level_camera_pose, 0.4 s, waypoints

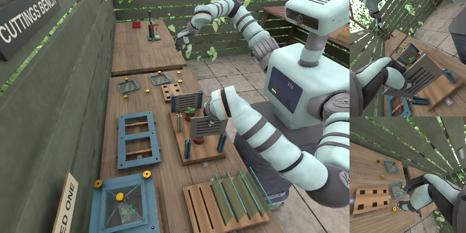R 36 399 933, 0 100 0, -84 0 54, 29, tips 13 19 104, 20 60 105, 6 60 105. L 120 458 449, 0 100 3, 21 3 -98, 0, tips 13 -31 105, 20 -43 106, 5 -44 105. Base. Camera 690, -1 69 72, 100 1 0
R509600483500600500416500554029t500500500i500500500m500500500 L530614362500600503521503402000t500500500i500500500m500500500 B500500500

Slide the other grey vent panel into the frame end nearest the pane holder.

L530615363498600501528501404000t502491497i499502499m500504498
